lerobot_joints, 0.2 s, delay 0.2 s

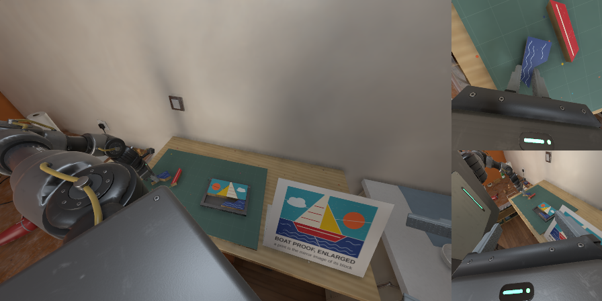R joints 132 51 -123 144 -2 13 -78, 324 -60 1398, -9 91 -41, 100 9 0, 110. L joints 93 113 -132 97 -33 2 -111, 210 686 974, 34 -2 -94, -5 -100 0, 22. Torso joints 932. Base. Camera 108 61 1635, 51 54 -67, 73 -69 0
{"right_j1.pos": 132.3, "right_j2.pos": 50.8, "right_j3.pos": -123.4, "right_j4.pos": 143.9, "right_j5.pos": -2.1, "right_j6.pos": 12.9, "right_j7.pos": -78.1, "right_grip.pos": 100, "left_j1.pos": 93.1, "left_j2.pos": 112.9, "left_j3.pos": -131.6, "left_j4.pos": 96.8, "left_j5.pos": -33.0, "left_j6.pos": 1.6, "left_j7.pos": -110.9, "left_grip.pos": 20, "t1.pos": 932.5, "forward.pos": 0.0, "left.pos": 0.0, "turn_left.pos": 0.0}

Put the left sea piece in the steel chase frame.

{"right_j1.pos": 132.7, "right_j2.pos": 51.0, "right_j3.pos": -123.2, "right_j4.pos": 143.9, "right_j5.pos": -2.1, "right_j6.pos": 13.2, "right_j7.pos": -77.6, "right_grip.pos": 100, "left_j1.pos": 90.9, "left_j2.pos": 114.8, "left_j3.pos": -125.0, "left_j4.pos": 100.3, "left_j5.pos": -37.8, "left_j6.pos": 0.0, "left_j7.pos": -108.4, "left_grip.pos": 0, "t1.pos": 929.9, "forward.pos": 0.2, "left.pos": 0.0, "turn_left.pos": 0.0}
